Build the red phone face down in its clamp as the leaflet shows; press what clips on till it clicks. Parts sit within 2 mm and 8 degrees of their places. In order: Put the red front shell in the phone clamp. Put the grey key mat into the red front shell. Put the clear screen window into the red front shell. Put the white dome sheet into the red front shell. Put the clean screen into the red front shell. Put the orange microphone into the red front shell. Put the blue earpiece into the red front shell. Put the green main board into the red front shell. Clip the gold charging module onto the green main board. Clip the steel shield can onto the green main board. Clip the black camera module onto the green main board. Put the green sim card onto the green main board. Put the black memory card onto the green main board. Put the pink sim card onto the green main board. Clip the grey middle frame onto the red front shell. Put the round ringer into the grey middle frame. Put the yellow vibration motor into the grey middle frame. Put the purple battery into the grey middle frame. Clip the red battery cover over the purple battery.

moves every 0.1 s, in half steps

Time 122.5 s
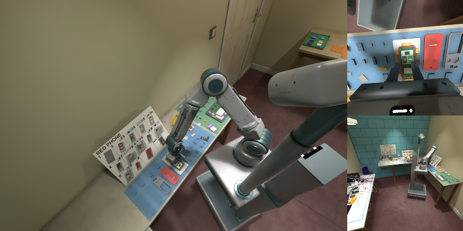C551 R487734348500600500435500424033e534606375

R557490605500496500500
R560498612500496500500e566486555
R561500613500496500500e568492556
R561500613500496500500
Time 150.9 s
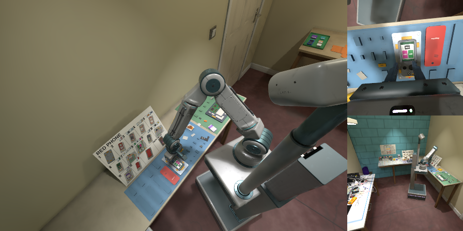C551 R483735351500600501435500424038e531609377

R532474597502500504500
R539490614e563484550
R540500622503500502500e560492553
R541500625503500502500e560494550
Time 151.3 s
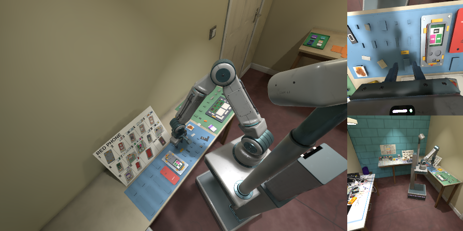C551 R491733375497600502435500424038e544605387

R542500624504500505500e558496546
R540500622
R542500624503500502500
R539500624505500504500
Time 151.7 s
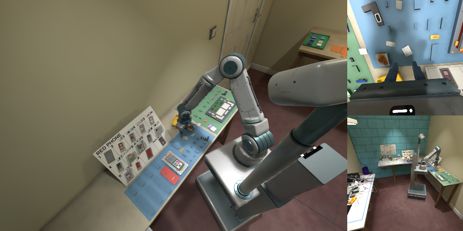C551 R500733401495600504435500424038e556605397

R540500622504500505500
R540500622504500505500
R542500624505502504500
R540500622505502504500e558526546
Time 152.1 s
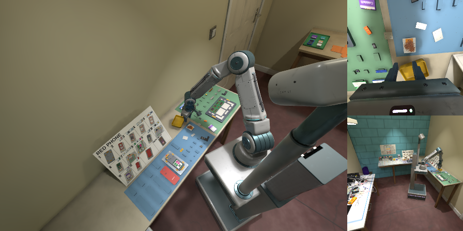C551 R508733426492599507434500425038e568608405

R540500622503500502500
R542500624502500504500
R540500622504500505500
R540500622505500504500
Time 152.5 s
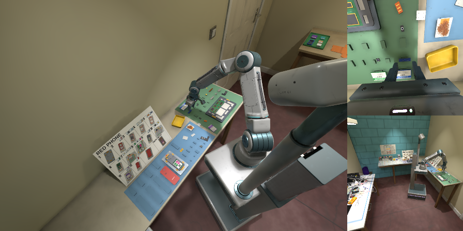C551 R517733452489599509435499424038e580615415

R539500624505500504500
R539500624
R542500624505500504500e541554539
R542500624505500504500
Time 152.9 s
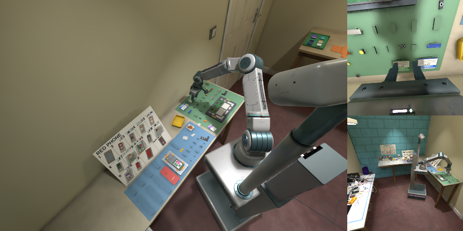C551 R525733477487599511435500424038e589625423

R542500624504500505500
R539500624504500505500
R540502622505502504500
R540500622505502504500
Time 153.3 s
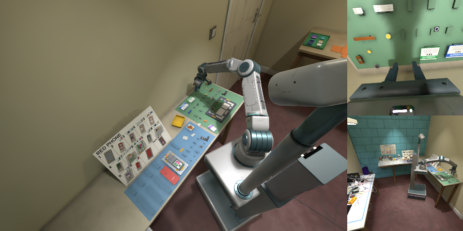C551 R534732503484598513434500425038e593639431

R539500624505500504500
R537502620505500504500
R531510604
R523518581503500502500
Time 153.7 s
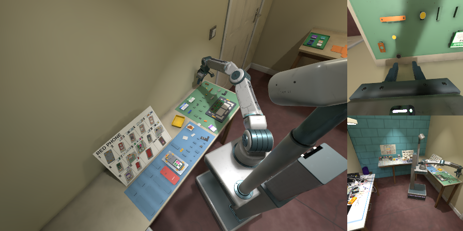C551 R541733524482597515434499425038e587658437

R515528548
R505532521
R499522504
hold
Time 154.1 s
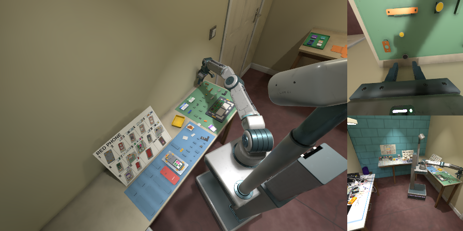C551 R543739530481597515435499424038e581669439

hold
hold
R498512499500500500489
R500526497
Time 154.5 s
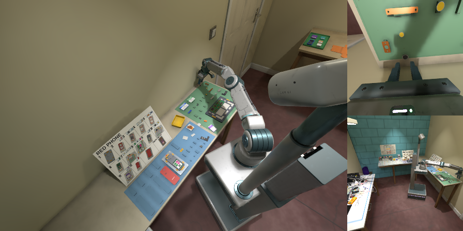C551 R543740530481597516434500424027e582669439

R500532497
R500526497
R500520497
R501514498
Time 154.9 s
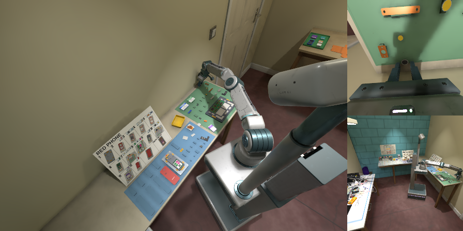C551 R543745530481597516434500424027e582672439

R500510500
R499506502
R498504499
hold
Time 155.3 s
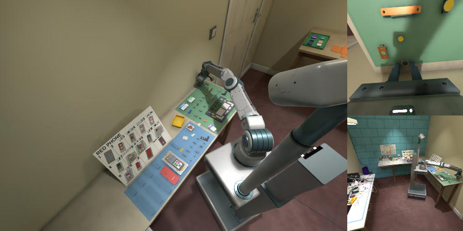C551 R543746530482597516434500425027e582672439

hold
R500500500
R500498500
hold
R500496500500500500491
R500498500
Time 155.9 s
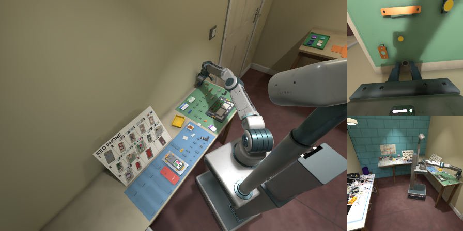C551 R543746530481597516434500424027e582672439

hold
R500500500500500500497
hold
R498500499500500500496
R498500499500500500509
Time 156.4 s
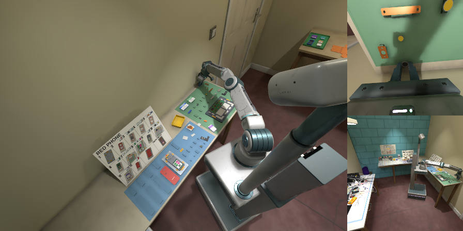C551 R543746530482597516434500424019e582672439

hold
hold
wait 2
R500482500
R500460497
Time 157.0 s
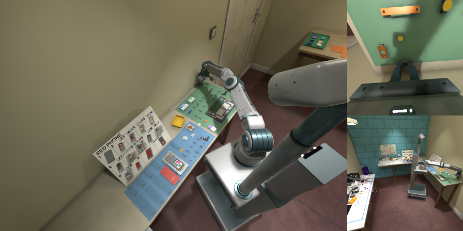C551 R543746530482597516434500424019e582671439

R494436478e533436495
R482430453
R471448420
R461478393
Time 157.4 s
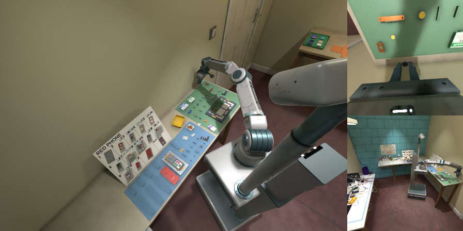C551 R539733521482597516434500425019e590654436

R456498380
R456500377
R454500376e500424466
R454500376e491430464
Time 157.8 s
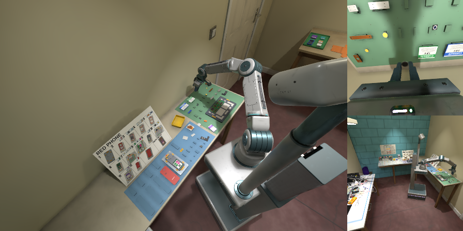C551 R531732499482597517434500425019e593635429

R454500376e478434462
R454500376498500499500e466438461
R452500375
R454500376
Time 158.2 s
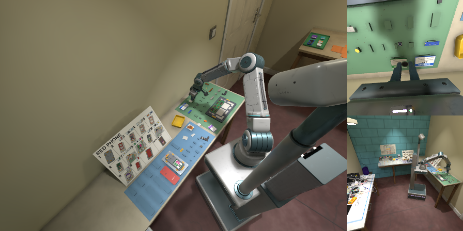C551 R522732473482597516434500425019e587621420

R454500376
R456500377498500499500
R454500378
R453500377e439462448
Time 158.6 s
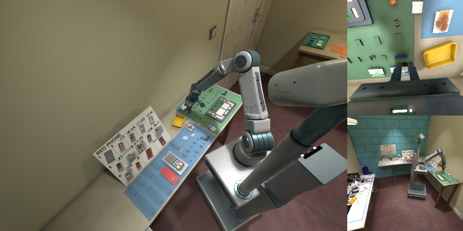C551 R511732444482597516434500425019e574610409

R454500376
R456500377
R454498378
R454500378498500499500
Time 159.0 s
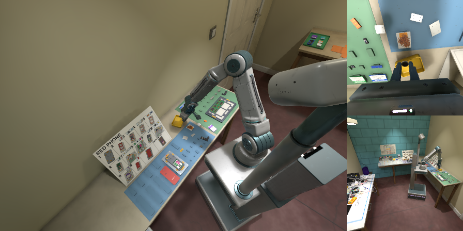C551 R502732422482597516434500425019e560603396

R456500377
R454500376
R453500377e447494437
R454500378e450498442
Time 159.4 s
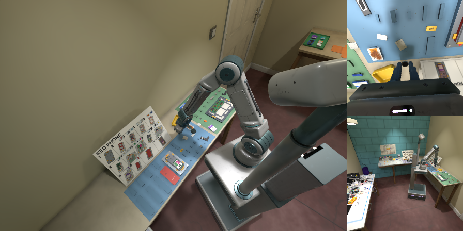C551 R491732393482597515434500425019e548601382

R454500378e453502442
R456500377
R456500377
R455500381
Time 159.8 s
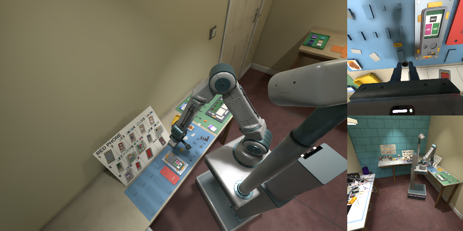C551 R482732368482597515434500425019e538601369

R461508396498498499500
R469518416
R482528450500500500500
R492534480
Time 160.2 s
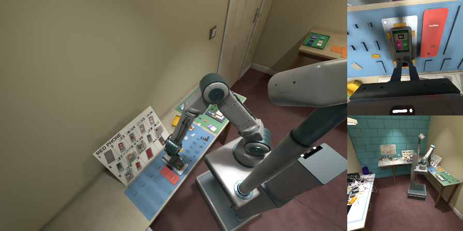C551 R475736350483597515434500424019e529605361

R498524496
hold
hold
hold
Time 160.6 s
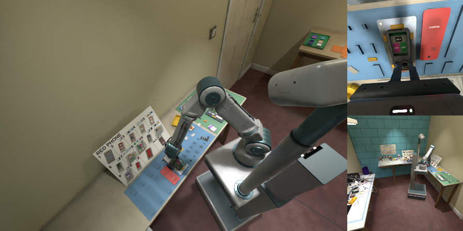C551 R475739349482597515434500425019e527607360

hold
R500506500
R501510498e492508504
hold
R502502501
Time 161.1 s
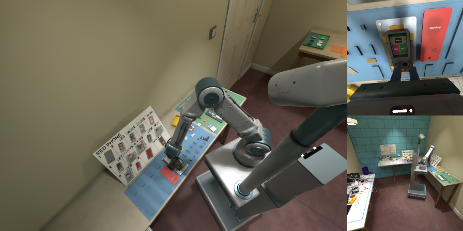C551 R475740349483597515434500425019e526608360

hold
R500500500
hold
hold
R500500500500500497500
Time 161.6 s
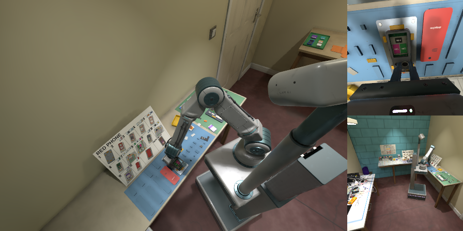C551 R475740349483597515434500425019e526608360

hold
R500500500498500499500
hold
hold
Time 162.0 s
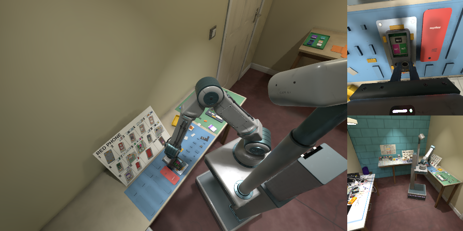C551 R475740349484598514434500425019e526608361

R500500500500500500514
R500500500500500500506
hold
hold
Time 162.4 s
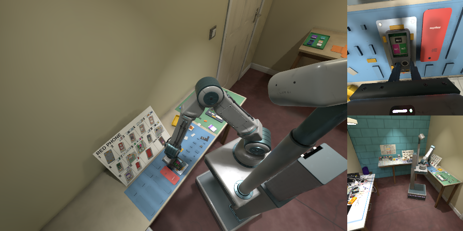C551 R475740349484598514434500425025e526608361

hold
hold
R502482501
R504466508500500500505
R517460534
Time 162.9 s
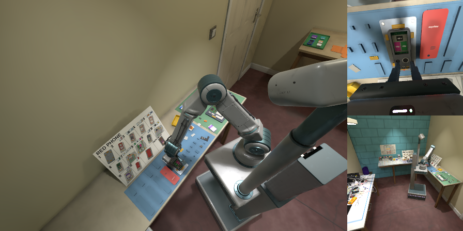C551 R476736350484598514434500424030e529606362

R532468565498500499500
R544480593497500498500
R552492606498500496500
R554500613498500496500
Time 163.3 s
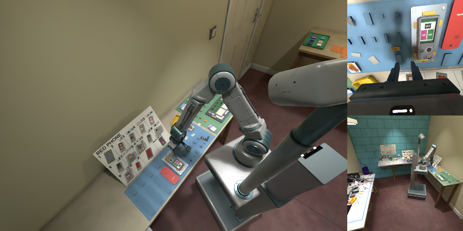C551 R485732370485598513435500424030e539601371

R554502613497500498500
R556500614495500496500
R556500614e561504573
R554500613498500496500
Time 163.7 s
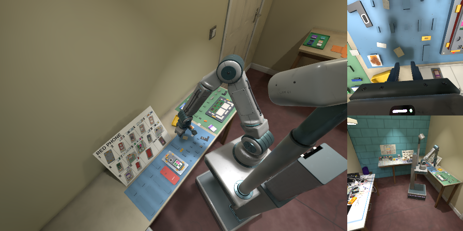C551 R497733394487599510435500424030e550601385

R554500613498500496500
R554500613498500496500
R556500614497500498500
R554500613497500498500
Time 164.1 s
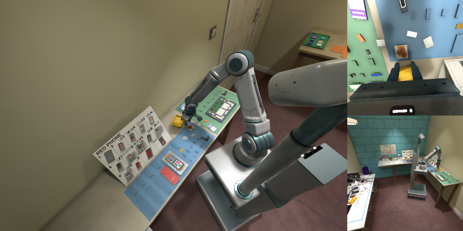C551 R508733417490599508435500424030e564604399

R555500616498500496500
R554500613498500496500e565530554
R554500613e564534551
R556500614498500499500
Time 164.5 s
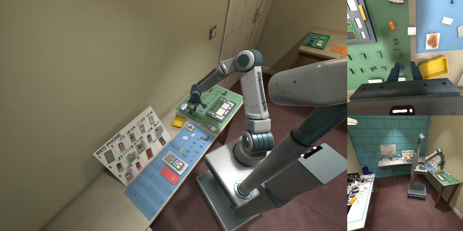C551 R518733438492599507435500424030e578610410

R556500614498500496500
R554500613
R553502615498500496500
R556502614
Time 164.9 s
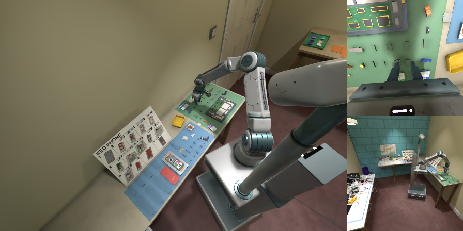C551 R531733465495600504435500424030e588619419

R556502614498500496500e534556539
R556500614e529558538
R553500615498500496500e520562537
R553500615
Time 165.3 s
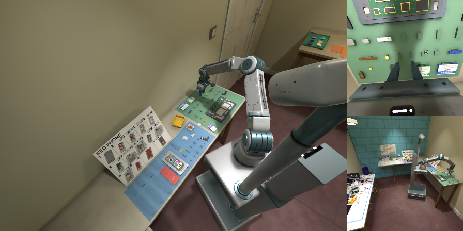C551 R543733488497600502435500424030e594631427

R554502613498502496500
R554500613
R551502608498500496500
R542512592
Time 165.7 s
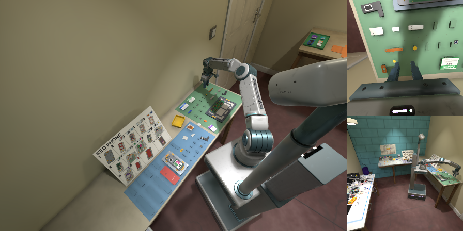C551 R553732509499600500434499425030e592647434

R531524569
R518532540501500498500
R506532516
R499522504
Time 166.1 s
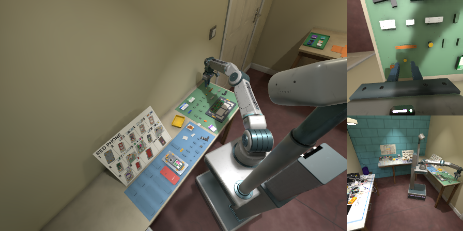C551 R557738518500600500434499424030e587661438

hold
hold
hold
R500512500500500500489
R501524498
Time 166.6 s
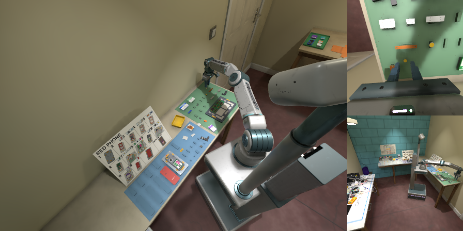C551 R557740519500600500434500425019e586662438

R500532497
R501528498
R500522500
R499514502
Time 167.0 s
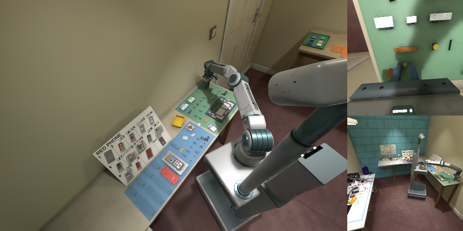C551 R558746518500600500434500424019e586665438

R500508500
R500506500
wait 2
R500500500
R500498500
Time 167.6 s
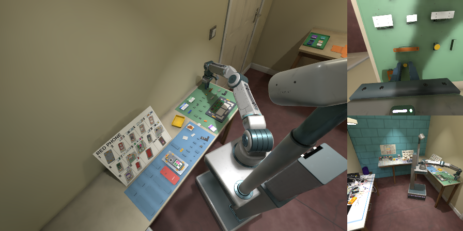C551 R557747518500600500434500424019e586665438

hold
R500498500500500500491
hold
hold
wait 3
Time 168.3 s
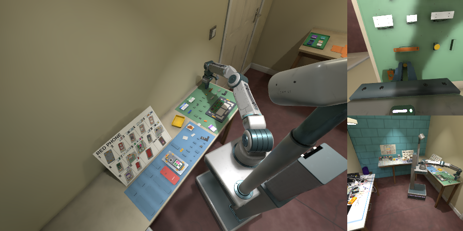C551 R557747518500600500434500424011e586665438

R501480498
R499458494
R489434477e520440490
R477428454e528416481
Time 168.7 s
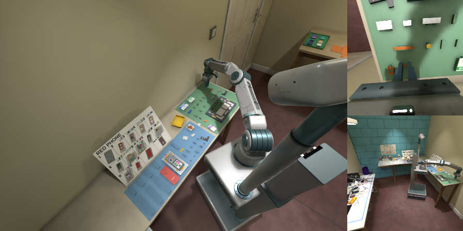C551 R556737515500600500434500424011e588659437

R463448422e533400472
R449476392
R443496378
R443498378
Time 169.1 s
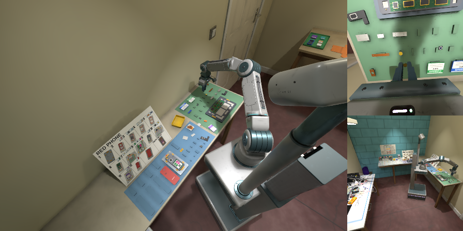C551 R546732494500600501435501424011e593638430

R443500378
R443500378e485440467
R443500378e480446466
R443500378e470450466
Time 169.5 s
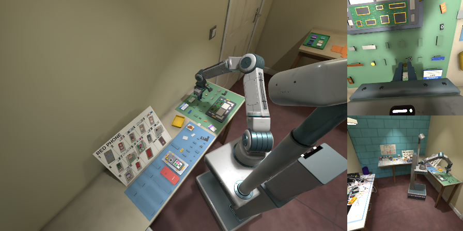C551 R534733468500600501434500425011e589624423

R442500379e463454466
R442500379e458458465
R444500379e454462465
R443498378e452466463
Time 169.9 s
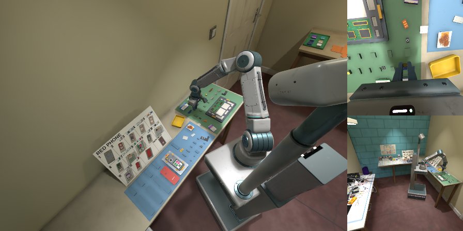C551 R523733446500600501434500424011e581615415

R443498378e448470463
R443500380e444474462
R443500380e441478462
R444500379e439482461
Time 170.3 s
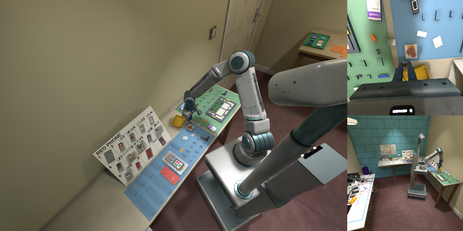C551 R511733421500600501434500424011e569609407

R444500379e437486457
R443500380e436490456
R443498380e436494456
R444498379e435496453
